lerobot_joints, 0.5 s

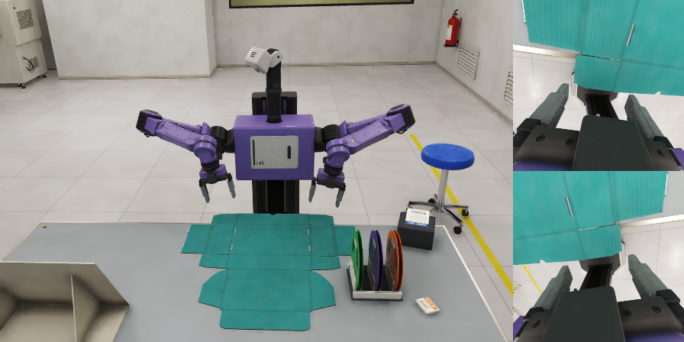R joints 162 68 32 138 -35 -87 81, 342 -207 895, 0 21 -98, -2 -98 -21, 94. L joints 155 64 36 137 -38 -81 78, 350 191 879, -1 -21 -98, -2 -98 21, 94. Torso joints 605. Base. Camera 1929 35 1744, -90 -6 -42, -5 100 -3
{"right_j1.pos": 162.0, "right_j2.pos": 68.4, "right_j3.pos": 32.1, "right_j4.pos": 137.9, "right_j5.pos": -34.7, "right_j6.pos": -87.1, "right_j7.pos": 81.2, "right_grip.pos": 100, "left_j1.pos": 154.7, "left_j2.pos": 63.9, "left_j3.pos": 35.8, "left_j4.pos": 136.7, "left_j5.pos": -37.8, "left_j6.pos": -81.1, "left_j7.pos": 77.7, "left_grip.pos": 100, "t1.pos": 605.1, "forward.pos": 0.0, "left.pos": 0.0, "turn_left.pos": 0.0}

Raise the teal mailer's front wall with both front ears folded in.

{"right_j1.pos": 146.8, "right_j2.pos": 72.6, "right_j3.pos": 34.5, "right_j4.pos": 140.4, "right_j5.pos": -51.3, "right_j6.pos": -80.9, "right_j7.pos": 81.3, "right_grip.pos": 100, "left_j1.pos": 147.7, "left_j2.pos": 63.6, "left_j3.pos": 32.9, "left_j4.pos": 138.0, "left_j5.pos": -49.0, "left_j6.pos": -73.3, "left_j7.pos": 76.6, "left_grip.pos": 100, "t1.pos": 604.6, "forward.pos": 0.0, "left.pos": 0.0, "turn_left.pos": 0.0}
